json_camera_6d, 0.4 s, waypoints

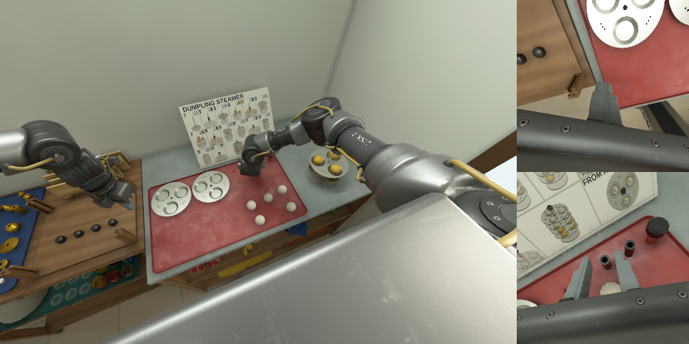R -31 -59 872, -2 -19 98, 100 -2 2, 33. L -423 111 608, 0 59 81, 99 11 -8, 0. Base. Head -22 54. Camera 746, 0 -58 -81
{"right": {"position": [-0.031, -0.059, 0.872], "rotation": [-0.020, -0.981, -0.193, 1.000, -0.024, 0.017], "gripper": 0.033}, "left": {"position": [-0.423, 0.111, 0.608], "rotation": [0.142, -0.802, 0.580, 0.990, 0.114, -0.084], "gripper": 0.000}, "base": [0.000, 0.000, 0.000], "head": [-0.382, 0.948]}

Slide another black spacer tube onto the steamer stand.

{"right": {"position": [-0.031, -0.055, 0.886], "rotation": [-0.020, -0.981, -0.193, 1.000, -0.024, 0.017], "gripper": 0.033}, "left": {"position": [-0.423, 0.111, 0.608], "rotation": [0.142, -0.803, 0.580, 0.990, 0.114, -0.084], "gripper": 0.000}, "base": [0.000, 0.000, 0.000], "head": [-0.383, 0.948]}
